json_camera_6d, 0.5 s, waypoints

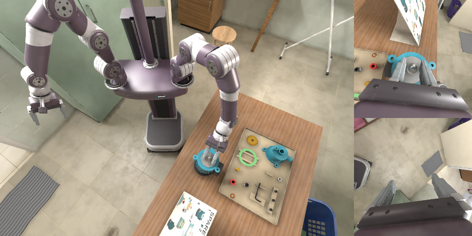R -589 0 747, -26 69 68, -74 31 -60, 94. L 158 202 793, -32 88 36, -87 -42 25, 37. Base. Camera 1004, -3 -45 -89
{"right": {"position": [-0.589, 0.000, 0.747], "rotation": [0.620, 0.657, -0.429, -0.740, 0.307, -0.599], "gripper": 0.094}, "left": {"position": [0.158, 0.202, 0.793], "rotation": [-0.370, 0.232, -0.899, -0.871, -0.423, 0.249], "gripper": 0.037}, "base": [0.000, 0.000, 0.000]}

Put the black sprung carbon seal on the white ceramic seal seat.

{"right": {"position": [-0.589, 0.000, 0.747], "rotation": [0.620, 0.657, -0.430, -0.740, 0.306, -0.599], "gripper": 0.094}, "left": {"position": [0.192, 0.191, 0.765], "rotation": [-0.325, 0.253, -0.911, -0.903, -0.369, 0.220], "gripper": 0.037}, "base": [0.000, 0.000, 0.000]}
